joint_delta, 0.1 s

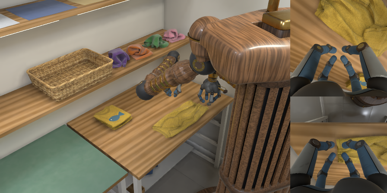R joints 46 13 -71 108 10 -105 -44, 574 -100 77, 12 2 -99, 29 96 5, 40, tips 0 -31 179, 28 0 178, 0 28 178, -28 0 178. L joints 36 49 -81 90 49 -96 66, 683 122 123, -1 0 -100, -95 -30 1, 31, tips 0 28 177, 22 0 176, 0 -22 176, -22 0 176. Torso joints 460. Base. Camera -841 788 1196, 80 -24 -55, -31 -95 -3

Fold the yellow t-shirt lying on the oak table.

R496503501495502499502496t500502500i502500501m500502501r498500501 L481491518487487500555507t500502502i507500503m500493503r493500503 B500500500
